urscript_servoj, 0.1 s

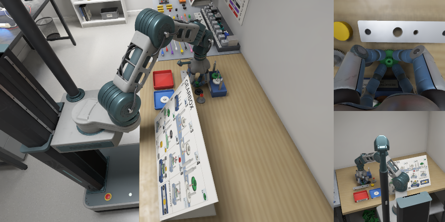R joints 18 -57 39 87 0 54 -6, 563 229 872, 0 0 -100, 70 71 0, 26, tips 0 -23 157, 22 0 157, 0 22 157, -22 0 157. Torso joints 579. Base. Camera 372 -467 1553, 1 61 -80, 99 -9 -5
servoj([0.3125, -0.9947, 0.6751, 1.5262, 0.0006, 0.9421, -0.1073])
rq_move(214)
set_thumb([0.000, -0.023, 0.157])
set_index([0.022, 0.000, 0.157])
set_middle([0.000, 0.022, 0.157])
set_ring([-0.022, 0.000, 0.157])
set_torso([0.579])
set_base([0.000, 0.000, 0.0000])

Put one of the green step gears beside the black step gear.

servoj([0.3129, -0.9954, 0.6741, 1.5267, 0.0013, 0.9421, -0.1076])
rq_move(206)
set_thumb([0.000, -0.025, 0.157])
set_index([0.025, 0.000, 0.158])
set_middle([0.000, 0.025, 0.157])
set_ring([-0.025, 0.000, 0.158])
set_base([0.000, 0.000, 0.0001])
